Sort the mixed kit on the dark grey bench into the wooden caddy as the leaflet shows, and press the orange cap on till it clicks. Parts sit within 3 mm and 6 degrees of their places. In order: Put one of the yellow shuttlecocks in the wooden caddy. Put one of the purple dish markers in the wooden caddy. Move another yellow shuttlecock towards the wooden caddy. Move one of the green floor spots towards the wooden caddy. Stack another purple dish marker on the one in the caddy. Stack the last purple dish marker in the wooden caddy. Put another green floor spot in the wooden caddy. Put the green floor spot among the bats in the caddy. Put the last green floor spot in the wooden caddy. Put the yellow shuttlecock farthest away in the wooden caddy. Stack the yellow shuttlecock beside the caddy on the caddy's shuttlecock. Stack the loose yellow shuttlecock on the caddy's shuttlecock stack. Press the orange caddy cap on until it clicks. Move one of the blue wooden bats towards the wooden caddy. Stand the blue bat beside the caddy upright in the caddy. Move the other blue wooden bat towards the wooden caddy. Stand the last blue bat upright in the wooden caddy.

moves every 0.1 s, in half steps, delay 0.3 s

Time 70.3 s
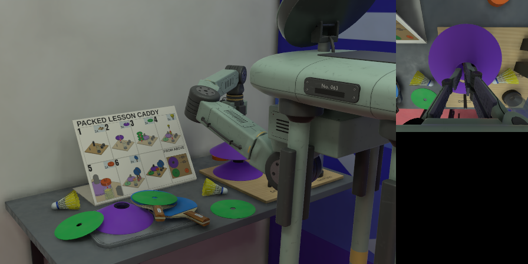C515 R535625681500600500581500559016e504574597

hold
R500500500500500500473
R503500502
R507500504500500500469
hold
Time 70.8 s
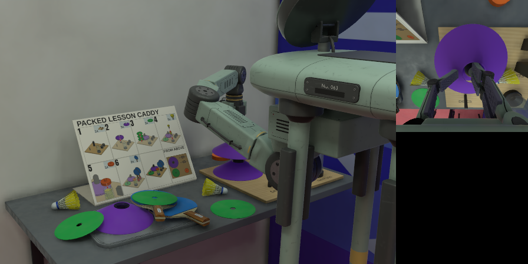C515 R535625681500600500581500559046e504574597

hold
hold
hold
hold
hold
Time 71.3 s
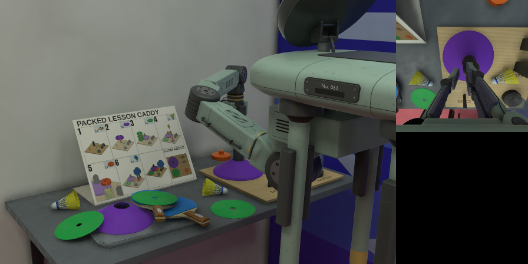C515 R536625682500600500581500559019e504574598

hold
R498474499
R493452493500500500481
R470456466502504501500
R444480435502506504500
R424500415503506502500e423498409
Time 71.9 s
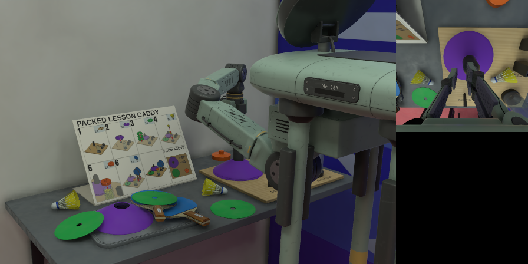C515 R535620681500600500581500559019e505572597

R418510406503506502500
R413514403503506502500
R412514400503508502500
R416514402503508502500
R416514402503506502500
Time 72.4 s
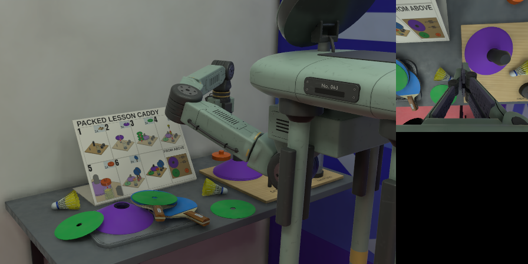C515 R519618662497600504584500555000e491570580

R416514402503506502500
R412514400502508504500
R415514404502508504500e483526386
R416514405502506501500e491530389
R416512405503506502500e500528390
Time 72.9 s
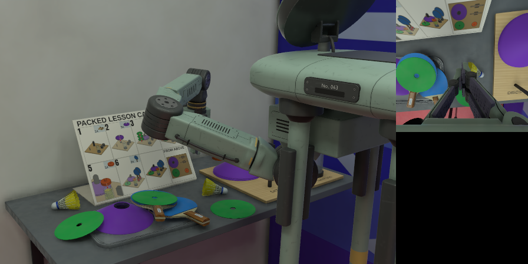C515 R496622636495599509587500549000e477573548

R412512400502506504500e506530387
R414514401502508504500
R415514404503508502500
R418514406503506502500
R417512403502506504500
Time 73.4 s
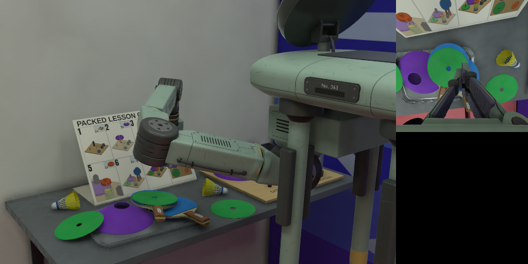C515 R473625610493599512590501544000e476580517

R416512405502506504500
R422512411503506502500
R439510429503504502500
R458506451501504503500
R479504477
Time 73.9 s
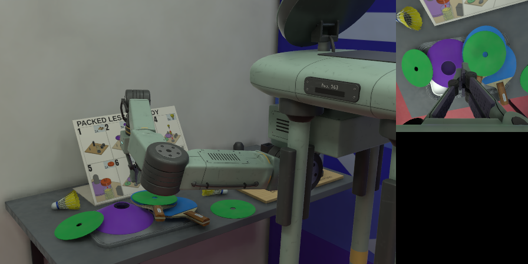C515 R449629583492598517593501537000e484590490

R493502493499500502500
hold
hold
R502500501
hold
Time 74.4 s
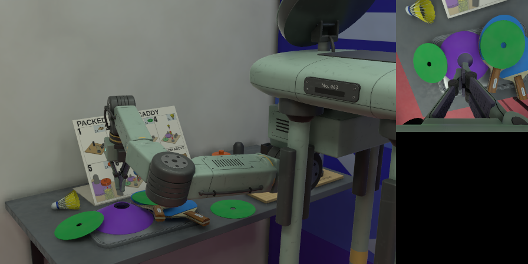C515 R443630576491598518593502536000e486592486

hold
hold
R498524511
R494546520501500498500
R494556524
R494552520
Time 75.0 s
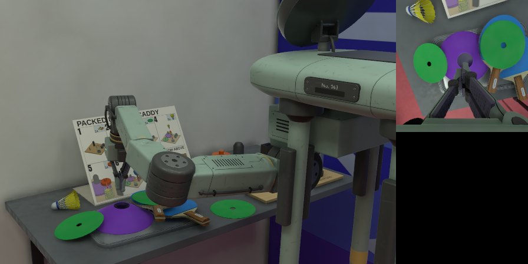C515 R443630576491598518593502536000e486592486

R496542514
R498530506
R500524500
R499518497500500500500
R499512497496500499500
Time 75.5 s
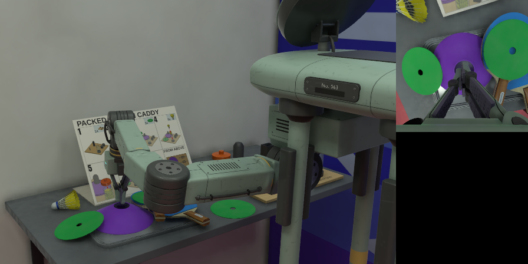C515 R441643582491598518593501536000e483598489

R501508496491500496500
R500508500481500492500
R499508502477500492500
R499504504483500494500
hold
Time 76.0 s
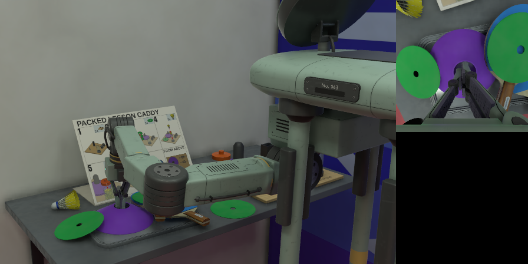C515 R442647581493599515593502536000e483599490

hold
R500500500502500501512
hold
R500500500500500500500
hold
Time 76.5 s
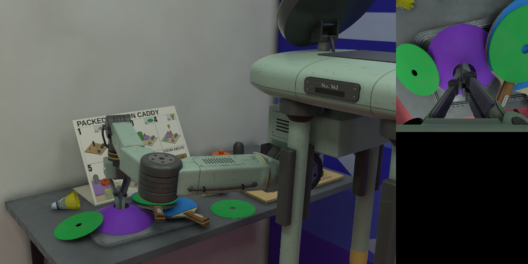C515 R441648581497600503593501536000e479595497

hold
hold
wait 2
R504496491
R507492478
R508488465e514504471
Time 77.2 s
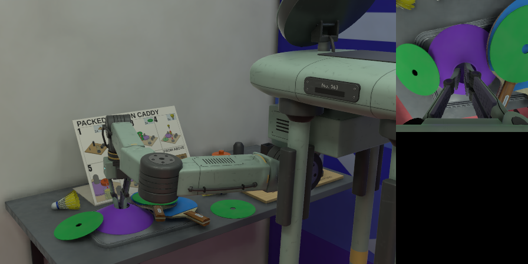C515 R441648581497600504593502536010e479595497

R512486455
R515488450
R514490449
R515494448
R516496446
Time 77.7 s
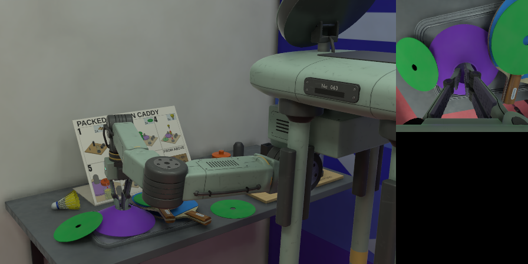C515 R444646573496600504593502536010e482595491

R515496448
R515496448
R515496448
R517496449
R514494449
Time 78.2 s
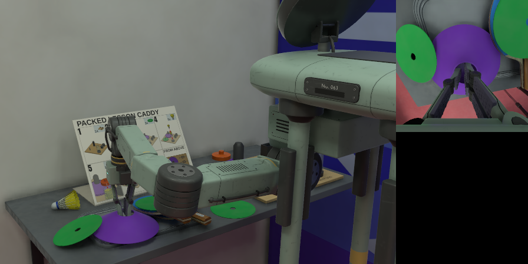C515 R448644559497600504593502536010e490595479

R514488449
R513474458
R511460469
R504452486
R501452496
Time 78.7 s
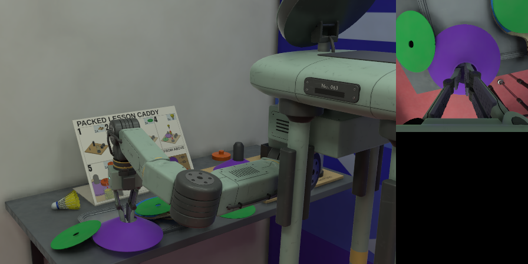C515 R451642546497600504593502536010e499595468

R500470500
hold
hold
R500500500
hold
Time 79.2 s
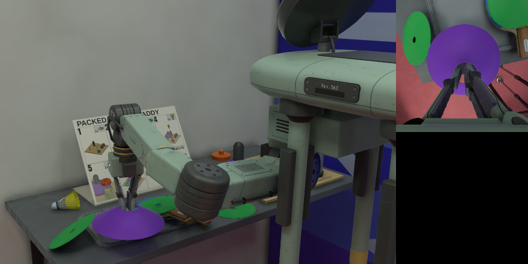C515 R452632543497600504593502536010e502590467

hold
hold
R510486518500502500500e501466506
R524468540500506500500e495444518
R537450564500510500500e481446533
R548438581498512499500e468456546
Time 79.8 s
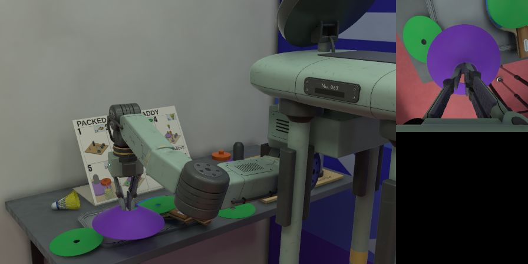C515 R453631544497600504594501535011e502588467

R554432590498514499500e463454557
R554434590499514497500e465454561
R554438593501516498500
R558442597501516498500
R561456601499516497500e459472585
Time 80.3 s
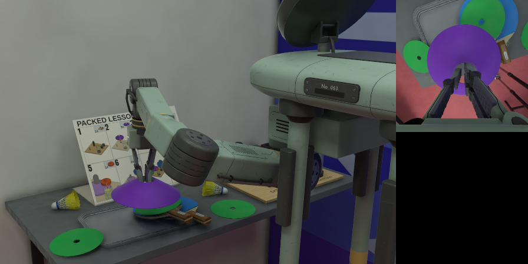C515 R464617563498600503597502526010e497576476

R561466604499516497500e458478594
R565478609500518500500
R565488609500516500500
R565494609501516498500
R564496611501518498500e480488611
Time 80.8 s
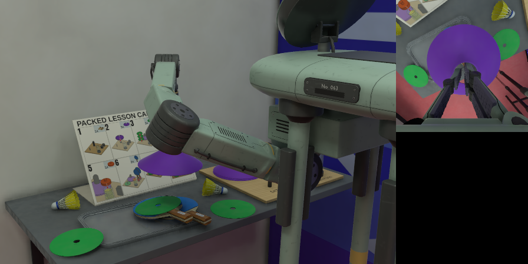C515 R482604592499600502600501509010e485565503

R563498608501518498500e483500618
R565502609501518498500e492500619
R565504609501516498500e504496619
R563504608501516498500e506512623
R563506608501518498500e511526626
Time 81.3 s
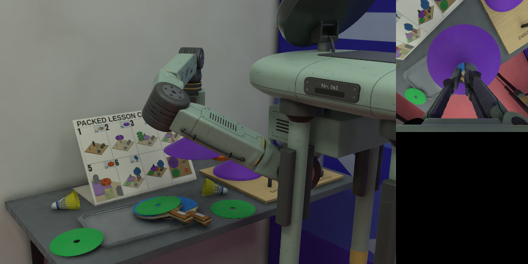C515 R498603619501600501600499495010e481561528

R564510611501518498500e522524624
R566510612500518500500e537514619
R567512610502518501500
R563514608503516499500
R564514611501516498500
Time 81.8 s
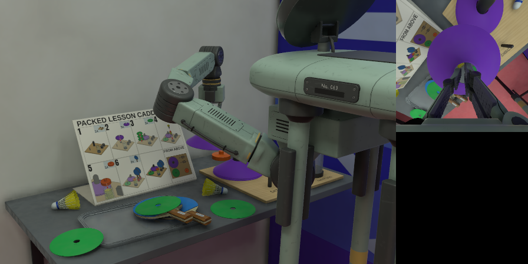C515 R517604651503600500597497478011e487565568

R561516609501516498500
R558516602503516499500
R543512578503512499500
R530508553503510499500
R511506526
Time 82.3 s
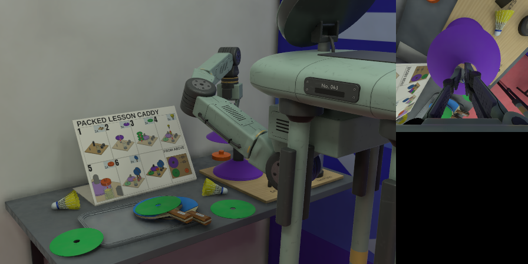C515 R533608676504600499593496465011e501568591

R501502510
hold
hold
hold
R500524500502500501500
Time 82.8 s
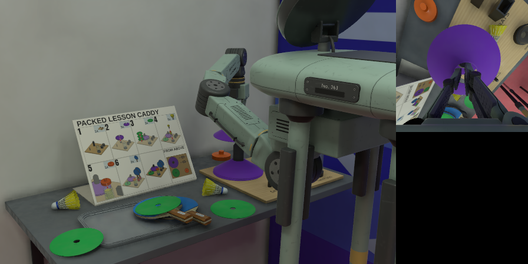C515 R539609686504600499591496459011e512570602

R500548500
R500560500502500501500
R500556500
R500544500
R500532500
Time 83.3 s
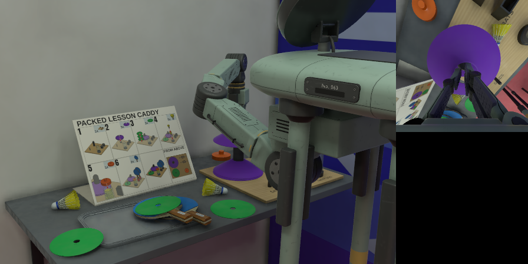C515 R539616686503600500591497459011e510572601

R500518500
hold
hold
R500500500500500500494
R500500500500500500494
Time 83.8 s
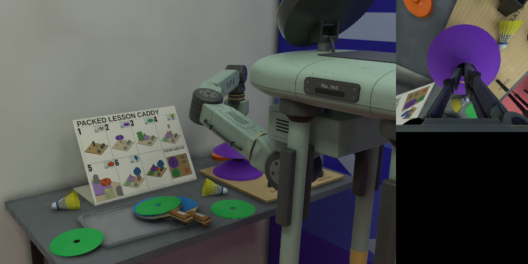C515 R539625686503600501591497459011e507577601

R500500500500500500494
R500500500500500500492
hold
hold
hold
hold
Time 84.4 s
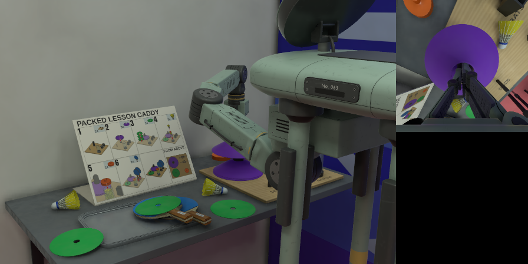C515 R539625686503600501591497459000e507577601

R493500503500500500540
R487500506500500500540
R481500507500500500540
R480500509500500500540
R487500506499500502540
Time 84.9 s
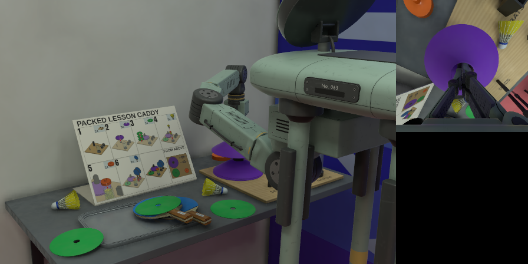C515 R538625686503600501591497459000e507577601

hold
R500500500
hold
hold
R500500500500500500473
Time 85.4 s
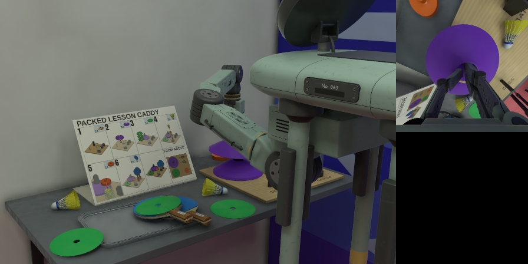C515 R535625688503600500591498459025e508577602

R504500498
R507500497501500498469
hold
R500500500500500500500
R500500500
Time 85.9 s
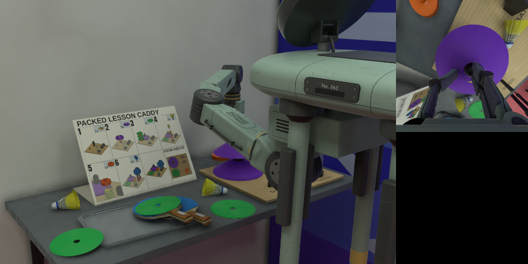C515 R535625687502600500591498459041e507577602

hold
hold
hold
hold
hold
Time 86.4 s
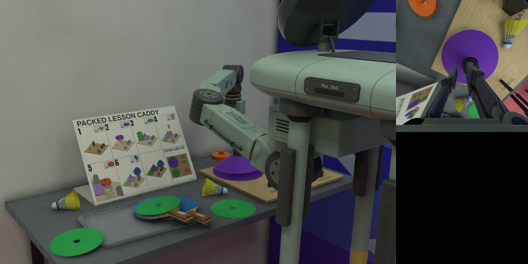C515 R535625687503600501591498459020e507577601

hold
R519490493499494504500
R538482486498488506500
R563488477499490504500
R573508471
R576530471
R573546471
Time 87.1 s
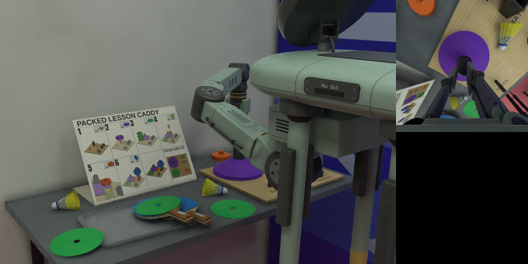C515 R543622684500600500593500465020e509574602

R571558472
R567562474
R560560477
R553558477
R533548486
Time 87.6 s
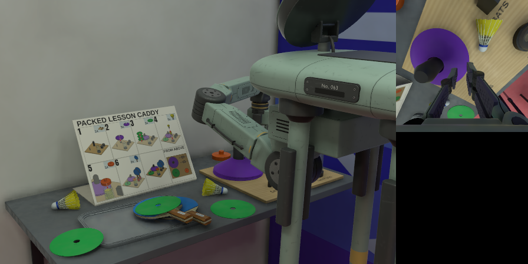C515 R560633678499600501594501465020e509576603

R520542491
R508538495
R503536499
R499534502
R500534500
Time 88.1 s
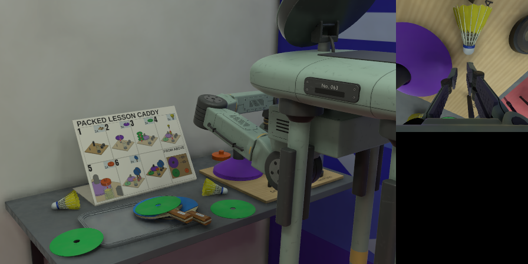C515 R570647673500600500594501465020e510582605

R500520500
hold
hold
hold
hold
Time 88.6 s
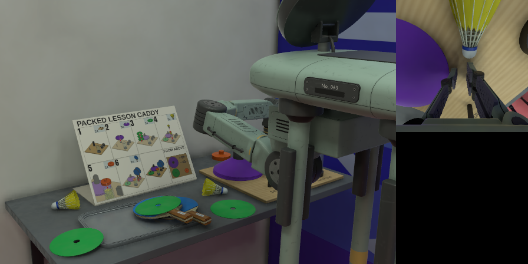C515 R570654673500600500594500465020e510586606

R497500501
R494500501
R493500503
R493500503
hold
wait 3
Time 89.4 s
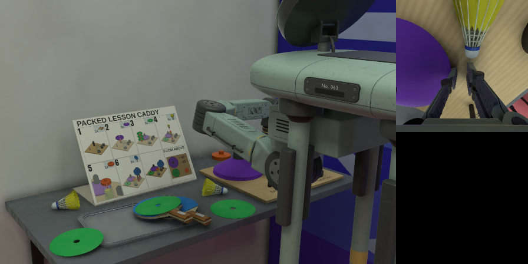C515 R569654674500600500594500465020e510586606

hold
hold
R499500502
R497500501
R497500501
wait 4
R504478498
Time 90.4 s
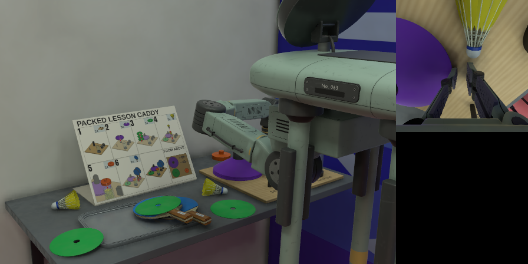C515 R568654674500600500594500465020e509586606

R507452497
R506426494
R494420487500500500540
R461440465504496498540
R426472442508494495540
R405494429510494495540
